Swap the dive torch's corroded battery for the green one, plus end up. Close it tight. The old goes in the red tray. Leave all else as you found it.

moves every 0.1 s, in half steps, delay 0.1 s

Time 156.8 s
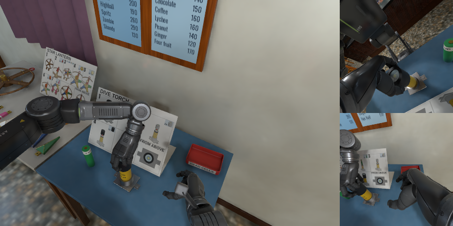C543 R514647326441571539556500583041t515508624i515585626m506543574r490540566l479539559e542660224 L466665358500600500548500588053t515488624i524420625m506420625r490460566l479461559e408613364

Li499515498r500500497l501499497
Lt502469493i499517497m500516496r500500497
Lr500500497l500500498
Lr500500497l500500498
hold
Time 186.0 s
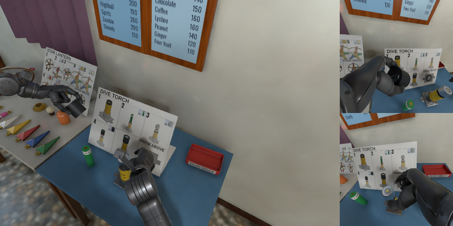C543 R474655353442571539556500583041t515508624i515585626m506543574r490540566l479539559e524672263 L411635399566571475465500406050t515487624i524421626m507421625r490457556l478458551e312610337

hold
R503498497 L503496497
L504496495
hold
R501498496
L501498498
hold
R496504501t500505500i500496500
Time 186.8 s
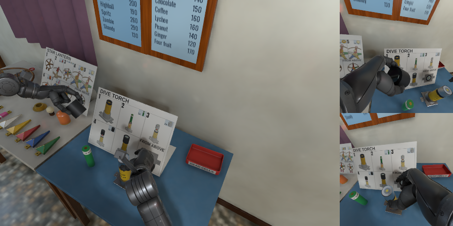C543 R475655352442571539556500583041t515508624i515585626m506543574r490540566l479539559e524672263 L412635399566571475465500407050t515487624i524421626m507421625r490457556l478458551e312610337

R485516508 Lt503477496m499512498
R477528514i500496500
R472534517t500504500i500497500
R474530517t500501500i500499500
R480524513t500502500i500496500
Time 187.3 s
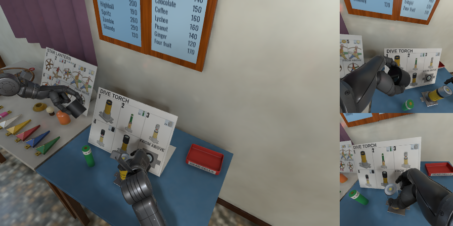C543 R470661355442571539556500583033t515514624i515580626m506543574r490540566l479539559e521675263 L412635399566571475465500406050t517487624i524421626m506421626r490457556l478458551e312610337

R485516508t500507499i500491499m500500498r500501498l500500498
Rt500504500i500496500m500500501r500500501l501500500
R498500499t500504500i499500500m500500501r500500501l500500501
Rt500501500i500497500m500500501
Rt501507499i501491499m500500498r500500498l500500499
Rt501512498i502486497m500500497r500500497l501500497 Lt500477496
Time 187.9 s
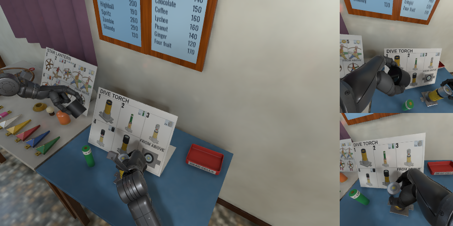C543 R467664357442571539556500583026t515519624i515575626m506543574r490540566l478539560e518677264 L412635399566571475465500407050t517487624i524421626m506421626r490457556l478458551e312610337

Rt501513498i502486497m500500497r500500497
R501494498t501515497i501486497m500500497r500500497l501501497
R501478498m500500497r500500497
R503458497m500500497r500500497l500500498
R509442490m500500497r500500497l500500498
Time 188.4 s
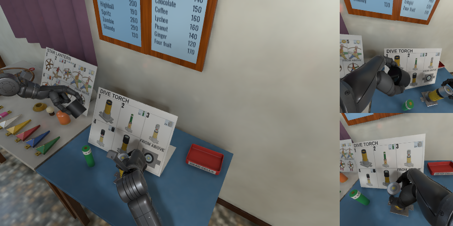C543 R467662357442571539556500583024t515520624i515573625m506543569r490540561l479540555e518676265 L412635399566571475465500407050t516487624i524421626m506421626r490457556l478458551e312610337

R521440477
R547460453m500500497r500501497l500501498
R572490432
R584524420m500501497l500501498
R576546426r500501499e545504369
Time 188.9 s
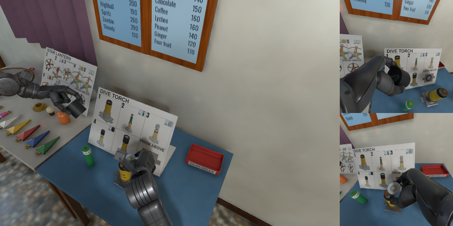C543 R477654348442571540556500583024t515520624i515573625m506544565r490541557l478541552e524673262 L412635399566571475465500407050t516487624i524421626m506421626r490457556l478458551e312610337

R558576444
R537596465
R521614479m500501499r499501499
R515616486
R512608487
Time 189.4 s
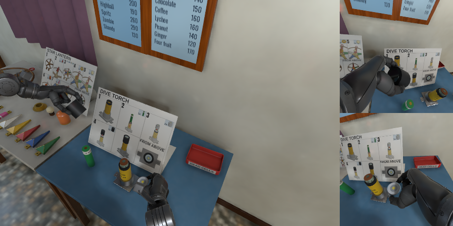C543 R488675338441571539556500583024t515520624i515573625m506545563r490542556l478541551e529676233 L412635399566571475465500406050t516487624i524421626m506421626r490457556l478458551e312610337

R511592491
R508572494
R503552497
R501538498
R501532498t501511498i501489498r500501500
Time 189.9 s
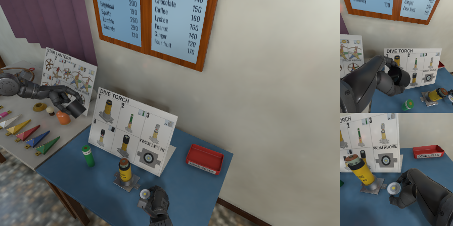C543 R490694336441571539556500583025t515520624i515573625m506545562r490542556l478541551e524679222 L412635399566571475465500406050t516487624i524421626m506421626r490457556l478458551e312610337

R501522498t500504500i500496500r500501500
Rt500499500i500501500r500499500
Rt500499500i500501500r500499500
R502500499t500498500i500501500
Rt500498500i500502500
Rt500495500i500506500m500499502r500500501l500499501
Rt500495500m500498506r500498503l501498503
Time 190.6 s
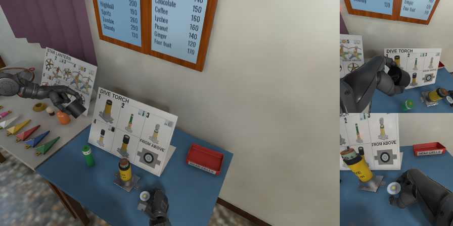C543 R490698336442571539556500583029t515517624i515576625m506545562r490542556l478541551e522680221 L412635399566571475465500407050t516487624i524421626m506421626r490457556l478458551e312610337

Rm500498507r500499506l501499505
Rm500499507r500499504l500499504
R505480497m500500506r500500503
R508456494t500503500i500498500r500500505l500500504
R513424491t500504500i500497500r500500504l501500503
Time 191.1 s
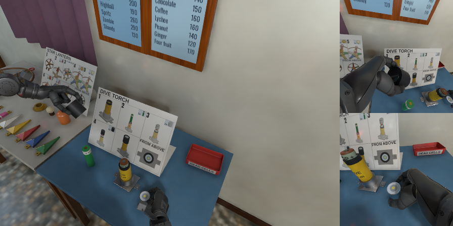C543 R490697336442571539556500583035t515512624i515581625m506543572r490540562l478539556e523679221 L412635399566571475465500407050t516487624i524421626m506421626r490457556l478458551e312610337

R511402491t500501500i500499500m500500501
R510386495t500503500i501497500e544468534
R503378497t500501500i500499500
R491382510 Lt500477496m500512497
R474394526t500499500
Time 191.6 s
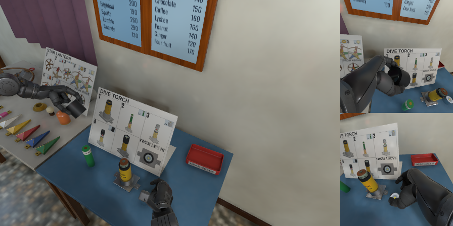C543 R492674335442571540556500583029t515516624i515578625m506543574r490540566l479539559e531673227 L412635399566571475465500406050t516487624i524421626m506421626r490457556l478458551e312610337

R450424550
R432460568t500501500i500498500
R426492574t500503500i500497500
R430508569t500501500i500499500
R439526553t500503500i500497500
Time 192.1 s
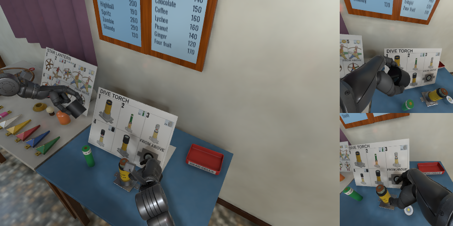C543 R480659347441571539556500583028t515517624i515576625m506543574r490540566l479539559e527673254 L412635399566571475465500406050t515487624i524421626m506421626r490457556l478458551e312610337

R449536537t500501500i500499500
R464538523
R475530515t500501500i500498500
R485518508t500504500i500495500
R494508505i500495500
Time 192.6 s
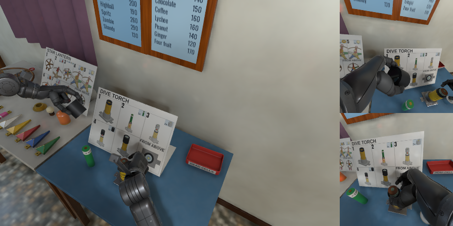C543 R468666356441571539556500583026t515518624i515575625m506543574r490540566l479539559e518678262 L412635399566571475465500406050t515487624i524421626m506421626r490457556l478458551e312610337

Rt500504500i500495500
Rt500504500i500495500
Rt500504500i500494500
Rt499500500i500499500
Rt500505499i501494498m500500499
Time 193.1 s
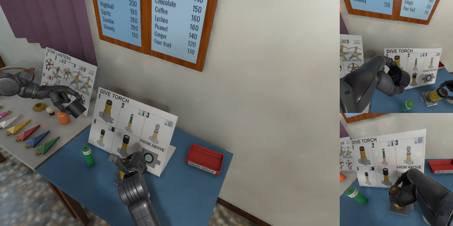C543 R467667357442571539556500583018t515523625i515569626m506543574r490540566l479539559e517678262 L412635399566571475465500407050t515487624i524421626m506421626r490457556l478458551e312610337

R501490498t501511497i502488496m500500497r500500497l500500498e507494506
R501470498t501516496i502484495e509486519 Lt502477496i498511498
R501442498i502485496m500500497r500500497l501500497
R501416496m500500497r500500497
R501402496t502515496m500500497l501501498
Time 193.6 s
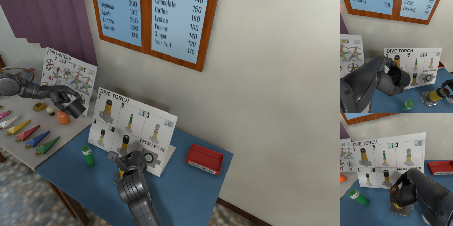C543 R467663357441571539556500583016t515524624i515567625m506543571r490540563l479539557e518676265 L412635399566571475465500407050t515487624i523421625m506421626r490457556l478458551e312610337

R501398498m500500497r500500497l500500498
R505400497
R516404496m500500497r500501497l500500498
R537420494e526450531
R574456495m500500497r500501498l500501498
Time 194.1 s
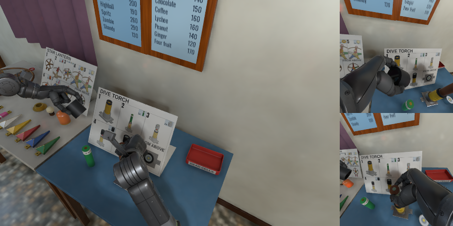C543 R468640357442571539556500583016t515525624i516568625m506543566r490540559l479539554e519665279 L412635399566571475465500406050t515487624i523421625m506421626r490457556l478458551e312610337

R606486494
R619502491
R619502493t503514497m500502499r499501499l500501499
R618504495
R620504498
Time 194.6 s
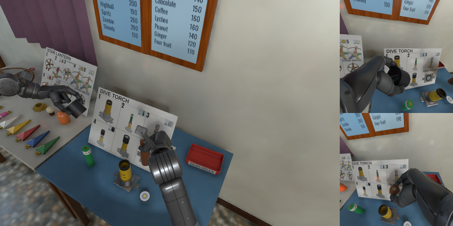C543 R491635356441571539556500583016t515525624i516568625m506544563r490541557l478541552e530661271 L412635399566571475464500407050t515487624i523421625m506421626r490457556l478458551e312610337

R618506501499500498500r500501499
R619506508
R616510515497500495500
R615512521498500493500
R611514528496500493500
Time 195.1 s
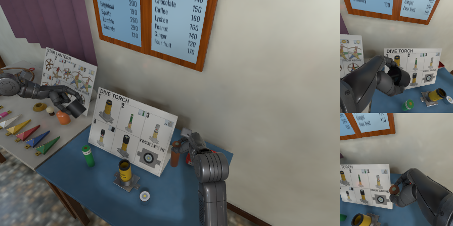C543 R520637358442572538555500583017t516525624i516567625m506545563r490543556l478541551e538658263 L412635399566571475465500406050t515487624i523421625m506421626r490457556l478458551e312610337

R611516535496500493500
R607520540495500490500
R605522545495498488500
R603522547493498488500
R603524547493500488500
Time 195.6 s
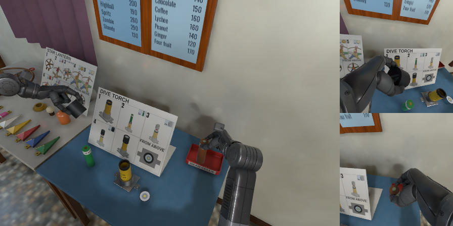C543 R547642368447578534554500584017t516525624i516567625m506545563r490543556l478541551e541649268 L412635399566571475465500406050t515487624i523421625m506421626r490457556l478458551e312610337

R597530545493500490500
R584544539495500490500
R561558528496500493500
R537566517498500493500
R517558507
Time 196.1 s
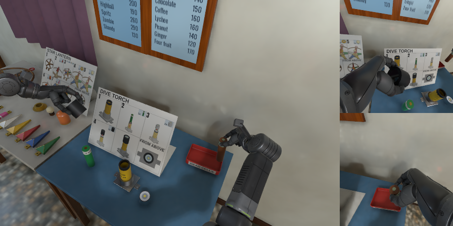C543 R569652378452583529553501585017t516525624i516567625m506545563r490543556l478541551e539636280 L412635399566571475465500406050t515487624i523421625m506421626r490457556l478458551e312610337

R506542502
R501520498
R501506498
hold
hold
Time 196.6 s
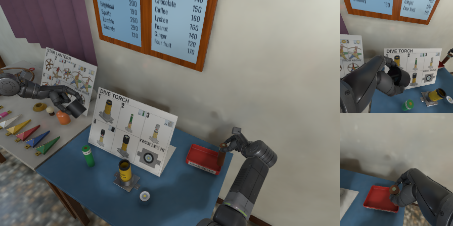C543 R571662379454584529553500585017t516525624i516567625m506545563r490543556l478541551e537637281 L412635399566571475465500407050t515487624i523421625m506421626r490457556l478458551e312610337

hold
R499496498
R498496499
R486502506
R470508518
R470528518
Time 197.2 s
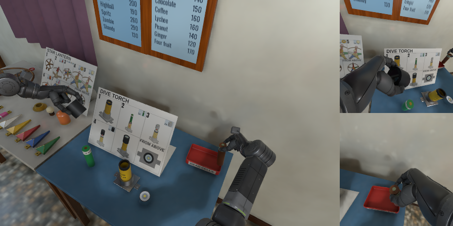C543 R570662380454584529553500585017t516525624i516567625m506545563r490543556l478541551e537637282 L412635399566571475465500406050t515487624i523421625m506421626r490457556l478458551e312610337

R483548509
R489554503499502498500
R481540509499500498500
R460526524496500493500
R439518536493500490500
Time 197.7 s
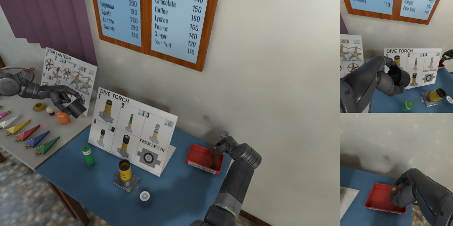C543 R564673384455585528553500585017t516525624i516567625m506545563r490543556l478541551e534643283 L412635399566571475465500407050t515487624i523421625m506421626r490457556l478458551e312610337

R429526542491500487500
R430542540491500487500
R440560534491500489500
R453574526493500490500
R470570518495500490500
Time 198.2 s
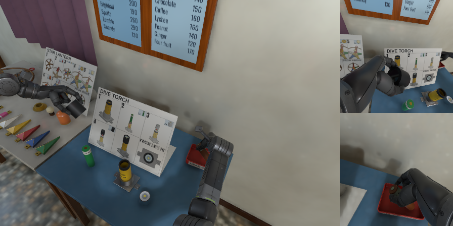C543 R549682394464591522553500585017t517525624i516567625m506545563r490543556l478541551e527646288 L412635399566571475465500406050t515487624i523421625m506421626r490457556l478458551e312610337

R483568508495500490500t499515496r500501500
R494554500495500490500
R499548498t499513497i501487497
R501530498499500496500t500505499i500495499 Lt502477496i500510499
Rt501500500i501500500r500499500
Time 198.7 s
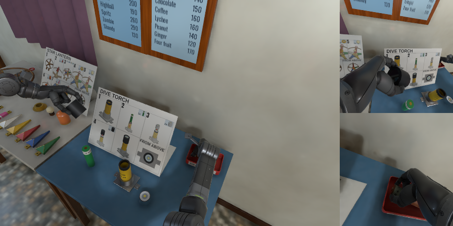C543 R546697395471594518553500585017t516525624i515568625m506545563r490543556l478541551e521649292 L412635399566571475465500407050t515487624i523421625m506421626r490457556l478458551e312610337

R501500498t501499500i501501500
Rt501498500i501501500
Rt501498500i500502500
Rt501496500i500504500
Rt500497500m500500501r500500501l500500501
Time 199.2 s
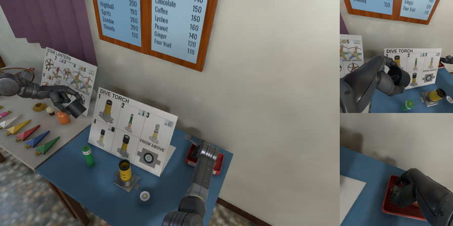C543 R546699396471594518553500585021t517522624i516571625m506545563r490542556l478541551e520649292 L412635399566571475465500407050t515487624i524421625m506421626r490457556l478458551e312610337

Rt499498500m500499505r500498503l500500503
R501482496t498499500i499501500m500498507r500498506l500499503
R501458496t498500500m500498508r500499504l501498505
R494434484501502502500t499495500i500506500m500500506r500500503l501499503e529504473
R484422462503504505500t499495500r500500502l500500503
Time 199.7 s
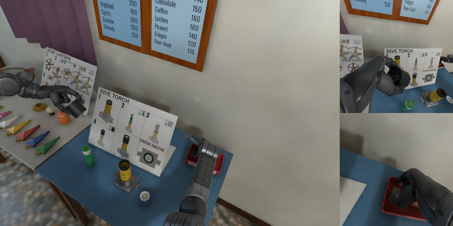C543 R546694395471594519553500585024t516519624i515574626m506543571r490540562l478540556e521649292 L412635399566571475465500406050t515487624i524421625m506421626r490457556l478458551e312610337

R472424438505504510500i500504500r500500502l500500502
R464428417509504513500m500500501r500500502
R457434404510506515500r500500502l501500501
R453436397510506515500r500500502l501500501
R453436399510506515500
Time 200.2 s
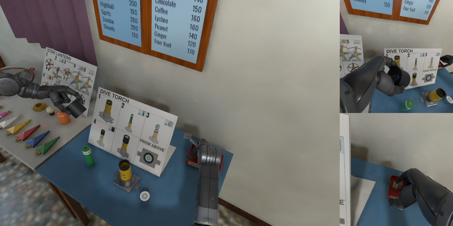C543 R538676379465590526557499582032t515514624i515579626m506544574r490540565l479540559e531658274 L412635399566571475464500407050t515487624i524421625m506421626r490457556l478458551e312610337

R453436399509504517500
R447440403509504517500
R437442411509504517500
R422448425510502515500
R406454443508498515500
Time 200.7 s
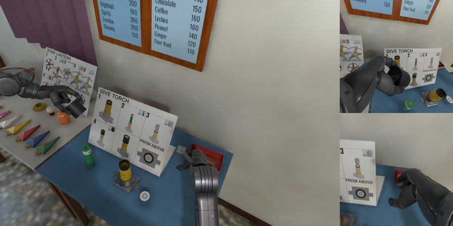C543 R524662356455582535561499579032t515514624i515579626m506544574r490540566l479540559e535666255 L412635399566571475464500407050t515487624i524421625m506421626r490457556l478458551e312610337

R391466466507496512500
R382478488505494510500
R377488506505492510500
R377494516504490507500
R381496521505490506500
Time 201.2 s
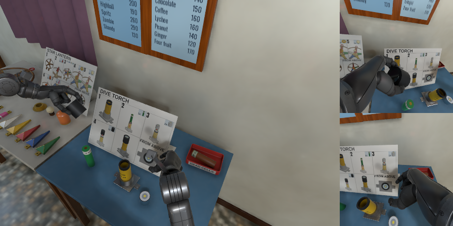C543 R497656352447576538558500581032t515514624i515579626m506544574r490540566l479540559e529671256 L412635399566571475465500407050t515487624i524421625m506421626r490457556l478458551e312610337

R379496521503490505500
R379496521503492505500e448512558
R381494521505492506500e448506556
R381498523505490506500e465492554
R383500528503488505500e488472557
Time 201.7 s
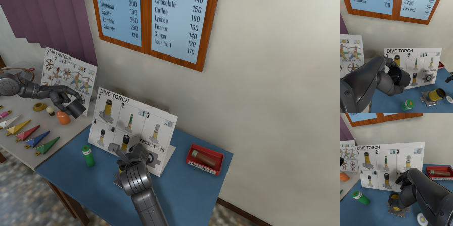C543 R467655357441573536552500586032t515514624i515579626m506544574r490540566l479540559e516675270 L412635399566571475465500406050t515487624i524421625m506421626r490457556l478458551e312610337

R387506536503486505500e500454563
R390512547501482502500e481462563
R398522556501480502500e458478557
R403526559501478502500e444488550
R425534551500482500500
